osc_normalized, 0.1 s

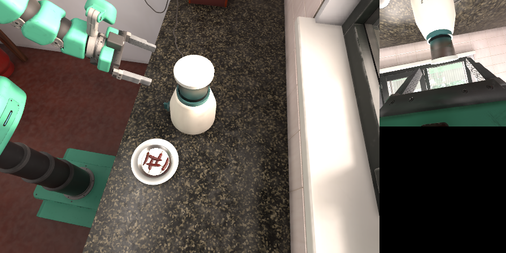R 538 262 291, 87 14 -47, -16 99 0, 110. Camera 724 -116 729, -8 43 -90, 98 18 -1

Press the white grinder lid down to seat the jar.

[-0.007, 0.000, 0.001, 0.000, 0.000, 0.000, -1.00]
